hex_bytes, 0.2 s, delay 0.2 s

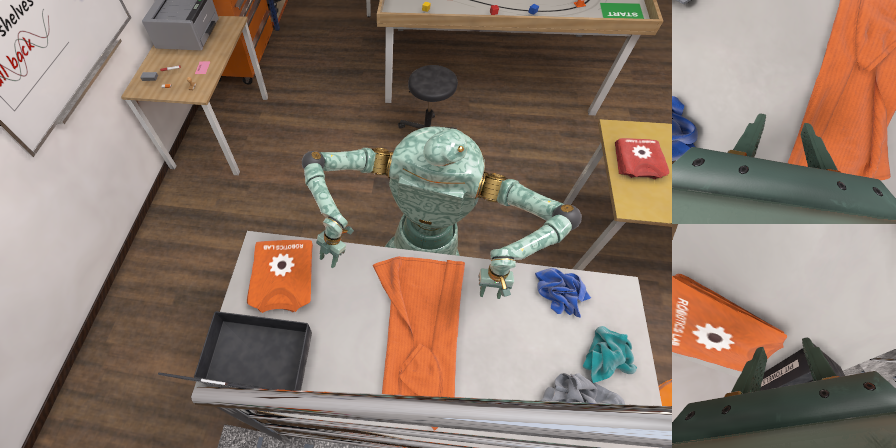R -172 1552 799, -23 94 -27, 76 0 -65, 50. L 438 1546 629, -3 98 -20, -99 0 16, 50. Base. Camera 1766, -8 85 53, 100 9 0

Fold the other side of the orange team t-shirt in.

8008008008008008008AB8008008008008008008B474E7B88D4
